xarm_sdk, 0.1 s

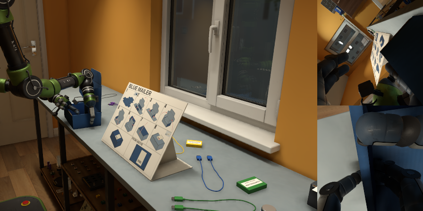R 469 -118 29, 0 -6 -100, 13 99 -6, 4, tips 0 -9 142, 12 12 145, -12 12 145. L 377 -97 104, 4 -100 -8, 82 8 -57, 63, tips 0 35 145, 12 -44 147, -12 -44 146. Base. Camera -60 -1471 533, 56 78 -28, 82 -57 2
right.set_servo_cartesian([468.9, -118.2, 29.4, -176.5, 0.5, 172.8])
right.set_gripper_position(27)
right.move_thumb(0.0, -8.9, 142.5)
right.move_index(11.5, 12.0, 144.9)
right.move_middle(-11.5, 12.2, 145.2)
left.set_servo_cartesian([376.9, -97.2, 103.8, -97.7, 55.1, 176.0])
left.set_gripper_position(422)
left.move_thumb(0.0, 35.3, 145.2)
left.move_index(11.5, -44.5, 146.6)
left.move_middle(-11.5, -44.1, 146.3)
base.move(0.0, 0.0, 0.0)

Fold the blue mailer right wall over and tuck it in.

right.set_servo_cartesian([467.8, -118.1, 26.5, -176.6, 0.0, 172.9])
right.set_gripper_position(0)
right.move_thumb(0.0, -8.9, 141.5)
right.move_index(11.5, 13.0, 144.9)
right.move_middle(-11.5, 13.2, 145.2)
left.set_servo_cartesian([370.9, -96.7, 87.1, -99.9, 52.1, 173.3])
left.set_gripper_position(627)
left.move_thumb(0.0, 66.3, 143.2)
left.move_index(11.5, -44.7, 146.6)
left.move_middle(-11.5, -44.4, 146.3)
base.move(0.0, 0.1, 0.0)
